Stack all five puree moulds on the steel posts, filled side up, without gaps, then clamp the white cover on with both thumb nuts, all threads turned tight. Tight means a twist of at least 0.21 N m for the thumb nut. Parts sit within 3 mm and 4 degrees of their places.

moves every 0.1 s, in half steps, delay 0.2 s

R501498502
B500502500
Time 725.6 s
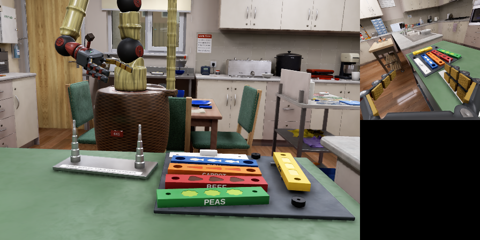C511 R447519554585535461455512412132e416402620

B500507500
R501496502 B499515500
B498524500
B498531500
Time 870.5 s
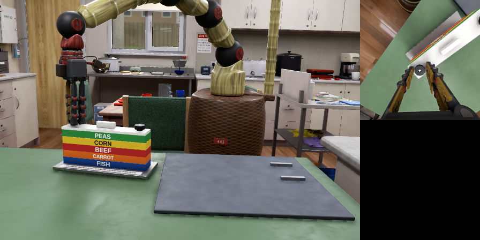C511 R419550501500600500575500433037e491442568

R501496502501378502500
R502494501499378502500
R504494501499378502500
R503494503500378500500
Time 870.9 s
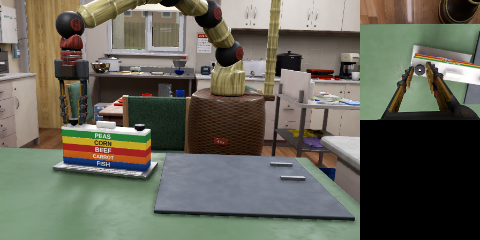C511 R419550501500600500599500512037e490442568

R503496503501378502500
R501496502501378502500
R502496501501378502500
R502496501500378500500
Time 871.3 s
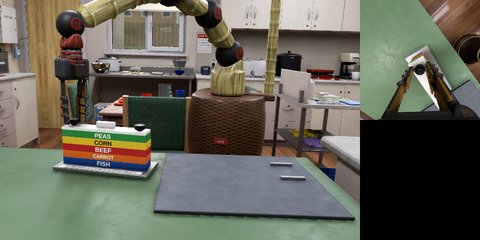C511 R419550501500600500556500583037e491442568

R502496501500382500481
R502496501500410500500
R502494501498448501500
R504496501498490501500
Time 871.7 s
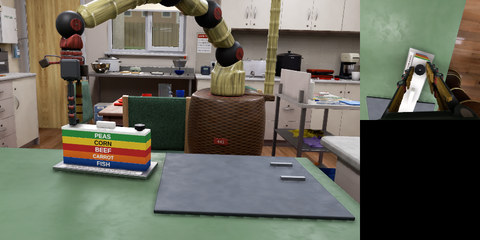C511 R419550501500600500476500597037e490442568

R503496503500522500500
R503496503500564500500
R503496503500600500500
R503496503500620500500
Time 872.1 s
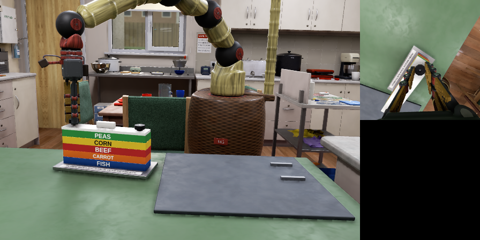C511 R418550501500600500461500592029e490442568

R502496501499622498500
R502496501499622498500
R504496501499622498500
R504496501499624498500
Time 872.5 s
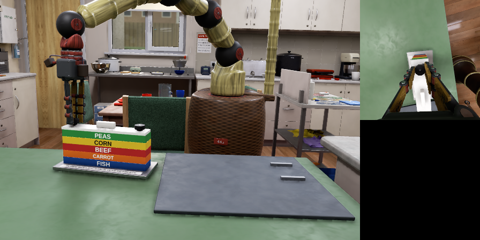C511 R418550501500600500544500590028e491442568

R502496501499624498500
R502496501499622498500
R502496501499622498500
R502496501499622498500
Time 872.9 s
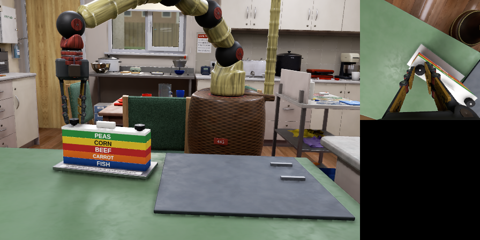C511 R419550501499600500597500526028e491442568

R502496501499622498500
R502496501498622499500
R502496501498624499500
R502496501498624499500
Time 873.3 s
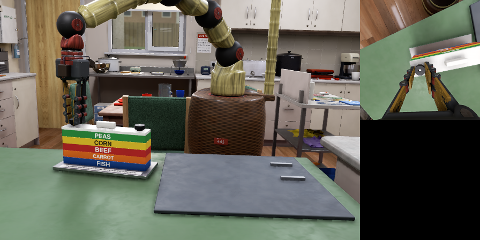C511 R419550501499600501589501454028e491442568

R502496501498622499500
R501496502498622499500
R501496502498622499500
R501496502498624499500
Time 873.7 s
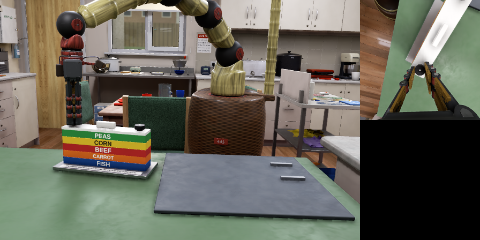C511 R419550501499600501523501403028e491442568

R501496502498624501500
R501496502498622501500
R501496502498622501500
R501496502498622501500
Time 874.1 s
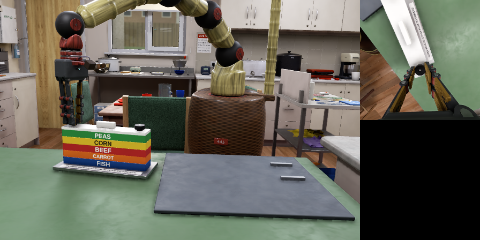C511 R419550501501600501442501419028e490442568

R503496503500622500500
R503496503500622500500
R503496503500618500510
R503496503500590500509
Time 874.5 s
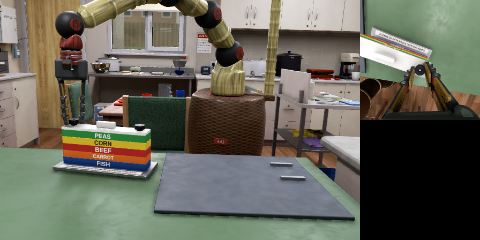C511 R419550501501600500401501490028e490442568

R503496503500556500500
R503496503500524500500
R503496503500508500500
hold
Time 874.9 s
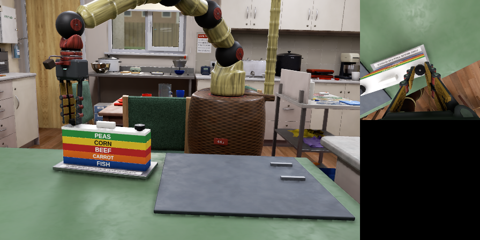C511 R419550501500600500414500551028e490442568

hold
hold
hold
hold
R502496501500486500500
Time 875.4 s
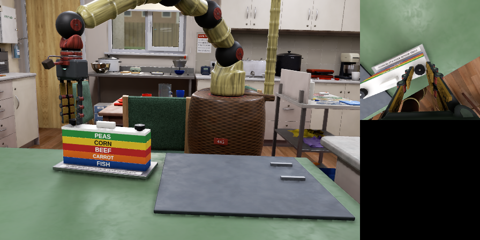C511 R419550501500600500416500554037e490442568

R502496501500468500500
R502496501500432500500
R502496501501400502500
R502496501499382502500
